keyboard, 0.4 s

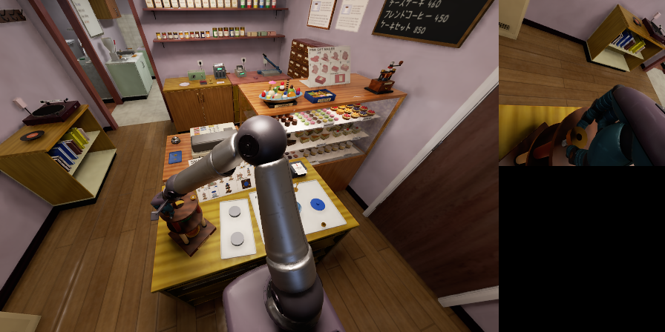R -342 629 363, 0 100 0, -95 0 30, 11, tips 16 29 124, 15 66 125, 7 45 62, -10 43 56, -22 41 51. Base. Camera 978, 0 70 72, 100 0 0

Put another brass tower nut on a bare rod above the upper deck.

> d1 f10 s1 x11
